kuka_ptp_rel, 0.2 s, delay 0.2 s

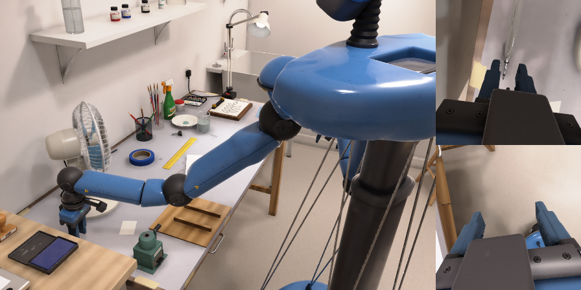R joints 34 -9 139 0 -105 22, 365 -410 861, 36 -24 -90, -80 -57 -16, 80. L joints 51 43 58 3 -96 -13, 475 678 803, 9 2 -100, 61 -79 4, 27. Torso joints 584. Base. Camera -536 881 1660, 70 -53 -48, -59 -81 2

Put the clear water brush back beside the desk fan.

L: PTP_REL {A1 2.47, A2 -6.85, A3 14.39, A4 6.49, A5 -3.08, A6 0.84}
